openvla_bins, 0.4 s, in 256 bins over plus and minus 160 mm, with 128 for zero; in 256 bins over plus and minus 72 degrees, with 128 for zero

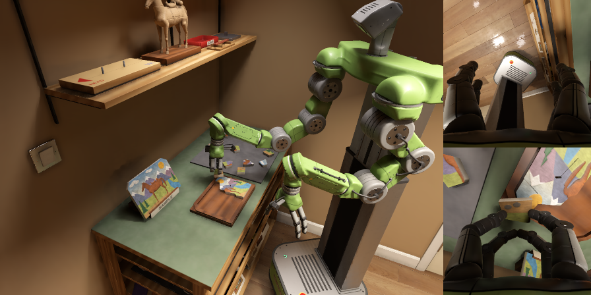R -33 107 1353, -8 85 52, 12 52 -84, 34, tips 18 -24 147, 18 26 147, -18 6 141, -18 -6 141. L 239 277 1033, -1 86 52, -64 -41 66, 126, tips 18 74 147, 18 -74 147, -18 -74 147, -18 74 147. Base. Camera 1680, 1 -85 -52

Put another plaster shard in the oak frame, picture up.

171 168 64 128 160 147 38 128 128 128 128 128 128 128 128 128 128 128 128 128 128 128 128 128 128 255 128 128 128 128 128 128 128 128 128 128 128 128 128 128 128
